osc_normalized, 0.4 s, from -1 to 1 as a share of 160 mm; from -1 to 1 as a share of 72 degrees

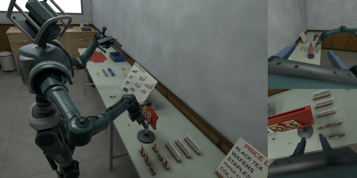R 484 -364 1010, 50 0 -87, -1 -100 -1, 47. L 443 97 1312, 19 -96 -18, -96 -15 -25, 110. Base. Camera 90 -999 1658, 38 78 -50, 91 -40 7

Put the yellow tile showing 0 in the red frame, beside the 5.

[-0.111, -0.430, -0.277, -0.005, 0.031, 0.001, 0.15, 0.000, 0.000, 0.000, 0.000, 0.000, 0.000, -1.00, 0.000, 0.000, 0.000]
